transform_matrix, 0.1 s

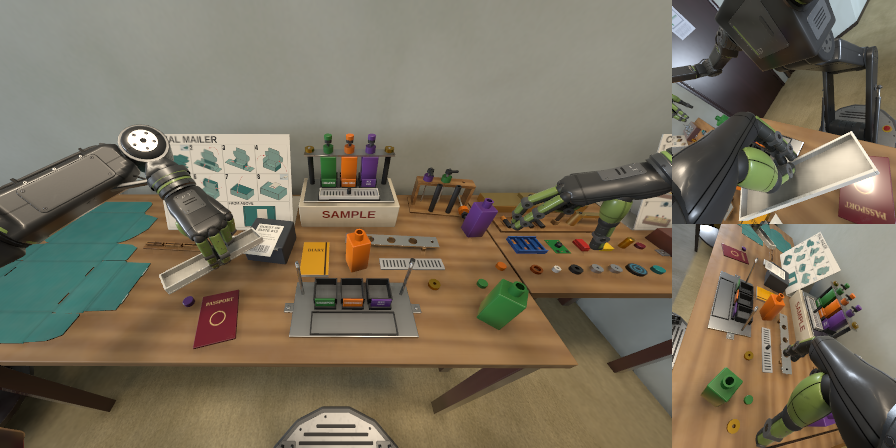R 392 -400 241, 0 0 -100, 47 88 0, 96, tips 15 -12 123, 23 106 124, 6 106 125, -10 40 66, -21 39 60. L 377 230 183, -9 -11 -99, 63 76 -15, 0, tips 15 -39 124, 24 -51 125, 7 -53 124, -10 -43 56, -22 -42 51. Base. Head 0 43. Camera 105 -1 530, 73 0 -68, 0 -100 0
right matrix: -0.883 0.470 0.000 0.392 0.470 0.883 0.003 -0.400 0.001 0.003 -1.000 0.241; gripper: 0.096; thumb: 0.015 -0.012 0.123; index: 0.023 0.106 0.124; middle: 0.006 0.106 0.125; ring: -0.010 0.040 0.066; little: -0.021 0.039 0.060
left matrix: -0.771 0.630 -0.094 0.377 0.637 0.762 -0.113 0.230 0.001 -0.147 -0.989 0.183; gripper: 0.000; thumb: 0.015 -0.039 0.124; index: 0.024 -0.051 0.125; middle: 0.007 -0.053 0.124; ring: -0.010 -0.043 0.056; little: -0.022 -0.042 0.051
base: 0.000 0.000 0.000
head: 0.000 0.749

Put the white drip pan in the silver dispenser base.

right matrix: -0.883 0.470 0.001 0.392 0.470 0.883 0.004 -0.400 0.002 0.004 -1.000 0.241; middle: 0.005 0.106 0.125
left matrix: -0.639 0.760 -0.116 0.360 0.769 0.631 -0.102 0.172 -0.004 -0.155 -0.988 0.183; thumb: 0.017 -0.055 0.117; index: 0.021 -0.042 0.122; middle: 0.006 -0.048 0.122; ring: -0.010 -0.042 0.056
head: 0.002 0.749
